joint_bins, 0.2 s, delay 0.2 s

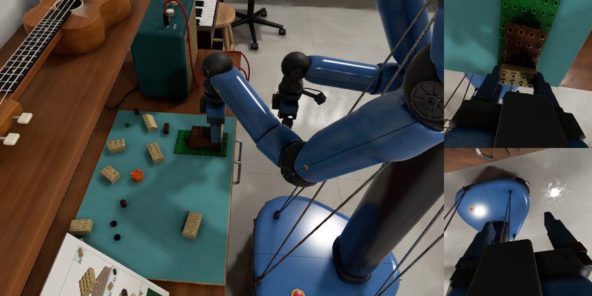R joints 0 -41 138 0 -97 0, 190 -215 741, 0 0 -100, 0 -100 0, 94. L joints -49 21 87 0 -108 49, 393 -145 775, 0 0 -100, 0 -100 0, 62. Torso joints 595. Base. Camera 331 558 1510, 4 -65 -76, -100 -8 1

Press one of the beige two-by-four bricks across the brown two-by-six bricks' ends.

128 128 128 128 128 128 255 128 128 130 128 126 128 139 128 128 128 128
